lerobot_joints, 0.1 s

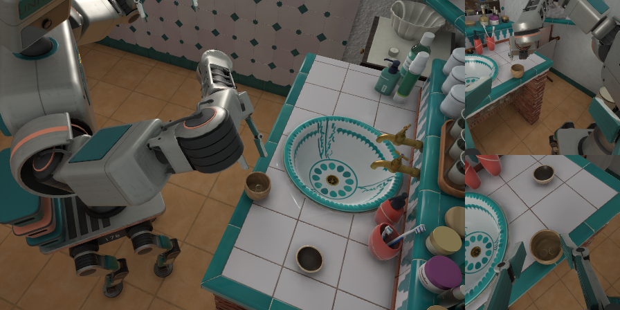R joints 126 32 -118 117 -140 132 102, 514 -322 154, 18 -62 -76, -96 -28 0, 57. L joints 66 39 -19 117 -91 98 -53, 431 110 365, -9 -92 -38, -99 12 -7, 144. Torso joints 237. Camera 251 -815 917, 22 55 -80, 93 -38 0
{"right_j1.pos": 126.1, "right_j2.pos": 32.2, "right_j3.pos": -118.4, "right_j4.pos": 117.0, "right_j5.pos": -139.8, "right_j6.pos": 132.2, "right_j7.pos": 101.7, "right_grip.pos": 40, "left_j1.pos": 65.7, "left_j2.pos": 39.3, "left_j3.pos": -19.2, "left_j4.pos": 117.4, "left_j5.pos": -90.6, "left_j6.pos": 98.1, "left_j7.pos": -53.2, "left_grip.pos": 100, "t1.pos": 236.9}

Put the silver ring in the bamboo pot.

{"right_j1.pos": 126.9, "right_j2.pos": 30.1, "right_j3.pos": -119.0, "right_j4.pos": 116.8, "right_j5.pos": -139.8, "right_j6.pos": 133.6, "right_j7.pos": 101.7, "right_grip.pos": 67, "left_j1.pos": 65.7, "left_j2.pos": 39.3, "left_j3.pos": -19.2, "left_j4.pos": 117.4, "left_j5.pos": -90.7, "left_j6.pos": 98.0, "left_j7.pos": -53.2, "left_grip.pos": 100, "t1.pos": 236.9}
